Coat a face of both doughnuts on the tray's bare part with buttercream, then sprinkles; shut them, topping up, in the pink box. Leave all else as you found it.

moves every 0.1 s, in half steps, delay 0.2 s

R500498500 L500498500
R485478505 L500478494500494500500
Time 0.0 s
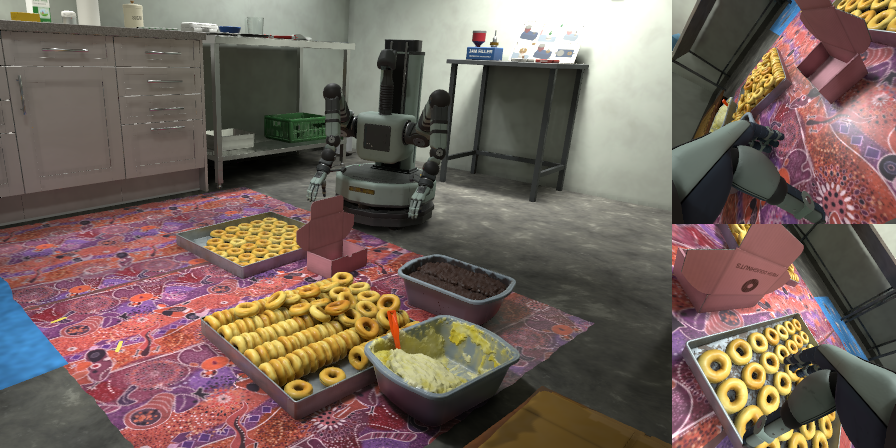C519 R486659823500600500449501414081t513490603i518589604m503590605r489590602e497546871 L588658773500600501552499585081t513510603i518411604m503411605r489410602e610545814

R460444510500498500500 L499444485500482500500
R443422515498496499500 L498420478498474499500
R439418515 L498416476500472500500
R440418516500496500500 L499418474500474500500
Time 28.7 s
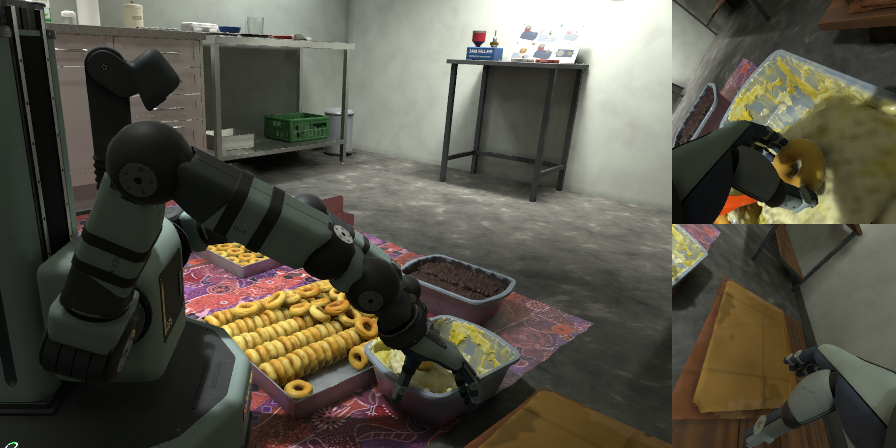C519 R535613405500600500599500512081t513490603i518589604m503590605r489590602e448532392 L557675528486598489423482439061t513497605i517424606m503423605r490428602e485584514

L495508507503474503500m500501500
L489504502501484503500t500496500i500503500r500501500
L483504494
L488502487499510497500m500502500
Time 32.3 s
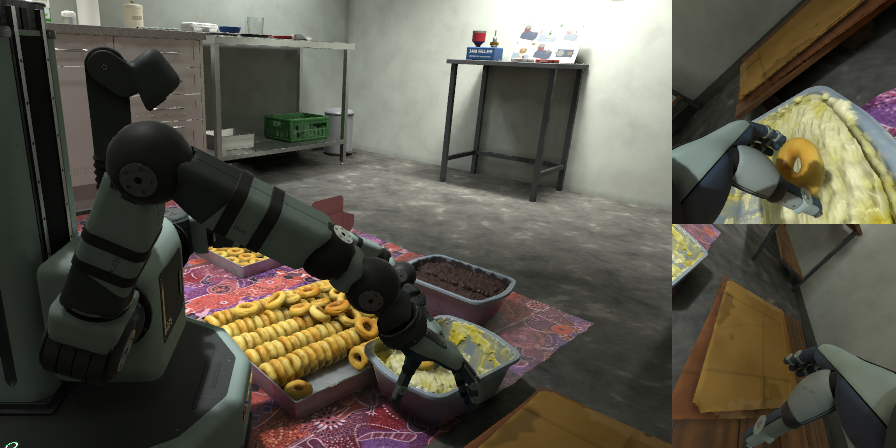C519 R535613405500600500599500512081t513490603i518589604m503590605r489590602e448532392 L556675527485598489416493554076t513505605i518417605m503417605r489417603e482599539

Lt500498499i500505500m500505500r500504500
Lt500497500m500504500r500504500
Lm500501500r500505500
Lt500494501i500504501m500501500r500507500
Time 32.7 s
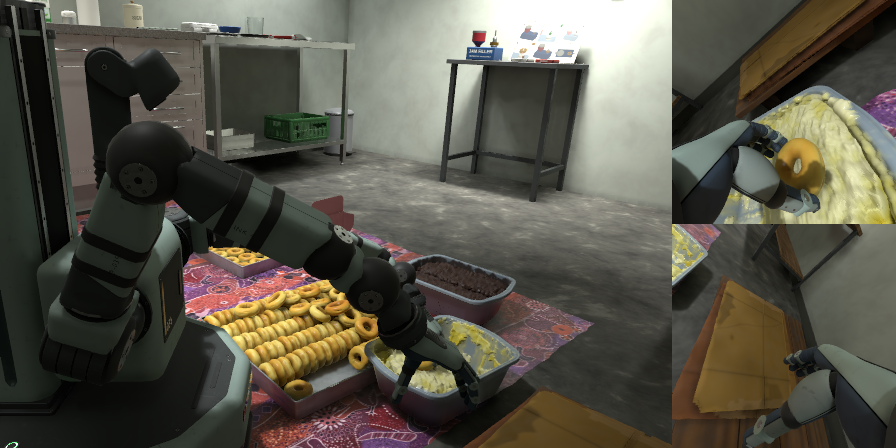C519 R535613405500600500599500512081t513490603i518589604m503590605r489590602e448532392 L556675527485598489416494553067t513502604i518422605m503422605r489421603e482599539

hold
L503506499500494500500
L503508497501484503500t500496500
L505510498503476503500
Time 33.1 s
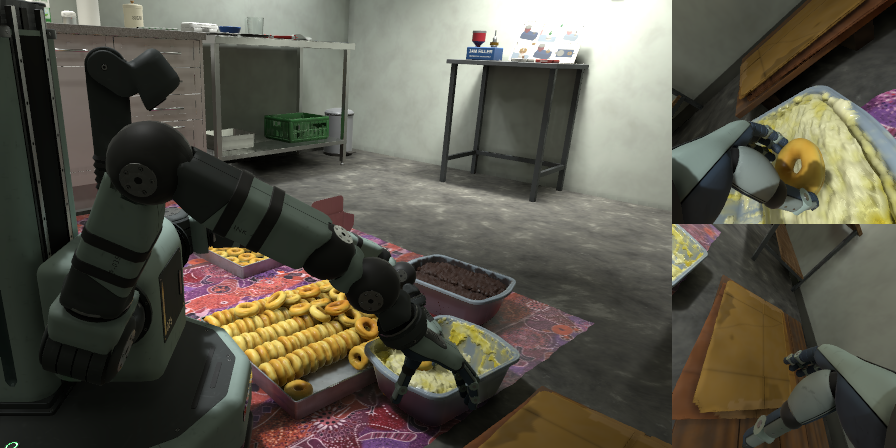C519 R535613405500600500599500512081t513490603i518589604m503590605r489590602e448532392 L556675527485598489416494553063t513499605i518424606m503424605r489428603e482599539

L507508503505472504500
L503508510503478503500
L493506512i499503500r500501500
L485506511500504500500
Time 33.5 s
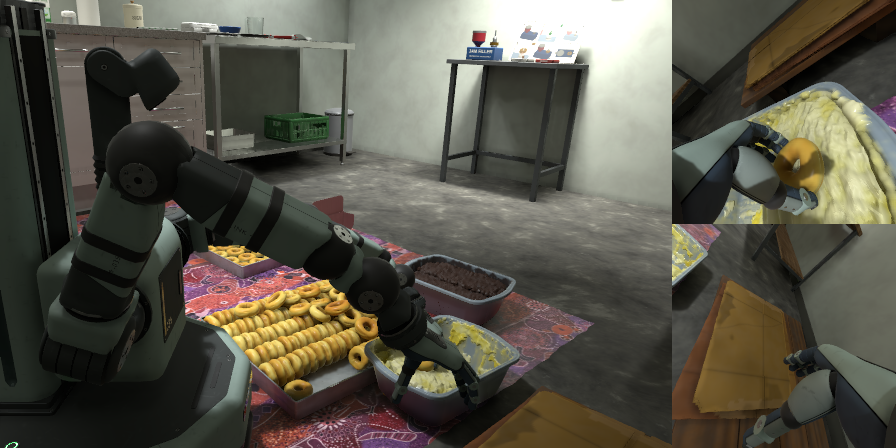C519 R535613405500600500599500512081t513490603i518589604m503590605r489590602e448532392 L557676528485598489409491539062t512499605i518424606m503424605r489429603e483595536

L481504504499516497500m500501500
L484504492497526497500t500497500i500504500
L491504484494534498500
L503506480494538498500t500497500
